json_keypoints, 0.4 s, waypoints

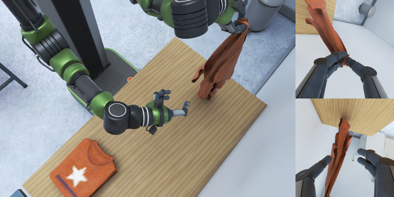R 638 -71 345, 4 83 -56, -94 -15 -29, 60, tips 0 -39 145, 12 38 147, -12 37 147. L 655 147 568, 36 56 -75, -24 83 50, 0, tips 0 4 145, 12 -4 146, -12 -7 148. Base. Camera 749 -345 1102, -23 26 -94, 74 67 1
{"right": {"points": [633.3, -170.8, 411.7, 676.0, -65.3, 356.6, 600.8, -77.1, 333.2], "thumb": [0.0, -39.0, 145.2], "index": [11.5, 37.9, 146.7], "middle": [-11.5, 37.5, 146.9]}, "left": {"points": [612.3, 80.4, 657.4, 653.0, 155.5, 572.6, 657.8, 138.9, 562.5], "thumb": [0.0, 3.8, 145.2], "index": [11.5, -4.2, 146.3], "middle": [-11.5, -6.8, 147.5]}, "base": [0.0, 0.0, 0.000]}

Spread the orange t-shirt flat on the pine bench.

{"right": {"points": [639.1, -109.5, 382.0, 690.4, -1.8, 339.9, 613.5, -3.7, 317.6], "thumb": [0.0, -39.6, 145.7], "index": [11.5, 38.3, 147.0], "middle": [-11.5, 38.3, 147.2]}, "left": {"points": [612.4, 80.8, 657.5, 653.1, 155.9, 572.7, 657.8, 139.3, 562.6], "thumb": [0.0, -28.6, 122.3], "index": [11.5, 22.0, 130.9], "middle": [-11.5, 21.8, 130.7]}, "base": [0.0, -0.1, 0.000]}
